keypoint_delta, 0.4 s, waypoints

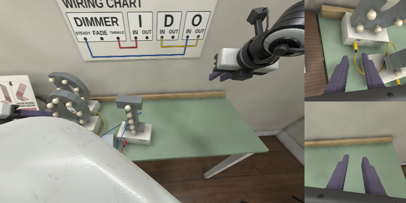R 257 233 368, 11 75 66, 99 0 -17, 31. L -561 460 358, 45 72 52, 86 -50 -5, 31. Base. Head 35 45. Camera 571, 0 71 71, 100 0 0

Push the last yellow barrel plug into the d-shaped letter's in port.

R498499500 L498500498501500501501500501 B474498567 E500500
